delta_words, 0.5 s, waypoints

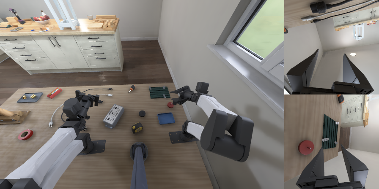R 217 542 429, -45 56 69, -28 -83 49, 54. L -349 509 398, -4 12 99, -92 -39 1, 75. Camera 640, 0 78 63, 100 0 0

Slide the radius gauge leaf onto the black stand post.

R left 29 down 6 away 33 tipaway 2 ccw 13 tipright 14 close 5
